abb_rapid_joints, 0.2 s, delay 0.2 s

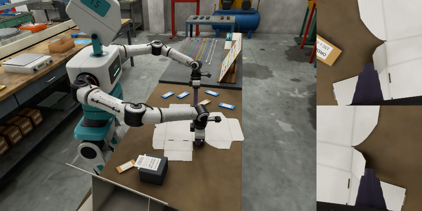R joints 83 29 -97 56 -72 71 -158, 598 -185 858, 0 30 -95, 1 -95 -30, 0. L joints 88 31 -106 60 -67 67 -157, 592 193 859, 1 -29 -96, 1 -96 29, 0. Torso joints 375. Base. Camera 539 -1128 1700, -13 83 -54, 99 12 -5
T_ROB_R: MoveAbsJ [83.3,29.4,-96.8,55.6,-72.5,71.2,-158.5], vmax, fine, tool0;
T_ROB_R: g_MoveTo 0.0;
T_ROB_L: MoveAbsJ [87.7,31.5,-105.5,59.8,-66.9,66.7,-157.0], vmax, fine, tool0;
T_ROB_L: g_MoveTo 0.0;
Set_torso [374.7];
Set_base [0.0,0.0,0.0];

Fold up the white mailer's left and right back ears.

T_ROB_R: MoveAbsJ [85.5,24.5,-98.7,56.7,-73.5,71.2,-152.4], vmax, fine, tool0;
T_ROB_L: MoveAbsJ [89.4,26.3,-106.4,60.6,-68.4,67.0,-150.7], vmax, fine, tool0;
Set_torso [373.7];
